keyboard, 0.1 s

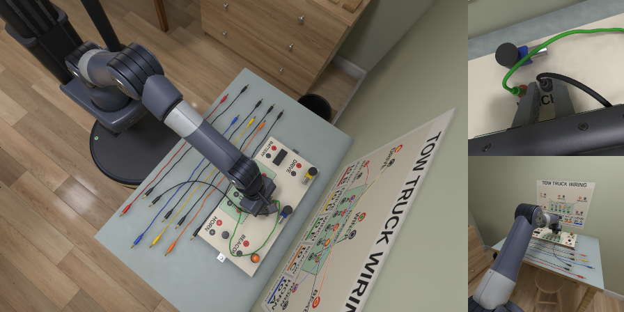R 161 784 80, 44 83 -33, -59 0 -81, 19. Base. Camera 831, 7 95 31, 100 -7 0

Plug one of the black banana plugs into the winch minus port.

> z2
